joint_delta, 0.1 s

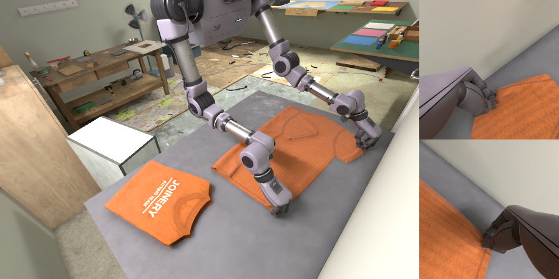R joints 6 -3 78 -4 -47 1, 515 -252 17, 0 -1 -100, 100 0 0, 0, tips 14 38 125, 21 52 126, 5 53 127, -11 47 122, -28 49 110. L joints 29 -2 45 -3 -37 2, 628 249 16, 0 0 -100, -100 0 0, 0, tips 15 -37 124, 21 -50 126, 5 -48 126, -11 -47 122, -28 -48 109. Torso joints 610. Base. Camera 683 -672 696, -59 50 -64, 70 71 -10

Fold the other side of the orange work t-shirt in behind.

R496501509502495499500t508549469i498470484m500484491r500501500l500500500 L476499556502467497500t507455472i498527485m500515491r500500500l500499500
